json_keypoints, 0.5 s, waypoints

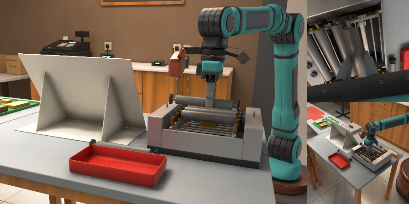R 787 59 129, 0 -1 -100, 87 48 0, 27. Camera 1440 533 296, -65 -73 -21, -75 67 3
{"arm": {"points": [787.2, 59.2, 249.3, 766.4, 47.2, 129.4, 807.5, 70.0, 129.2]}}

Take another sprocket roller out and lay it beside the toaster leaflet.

{"arm": {"points": [788.2, -130.7, 261.1, 779.2, -135.8, 141.1, 796.7, -126.1, 141.0]}}
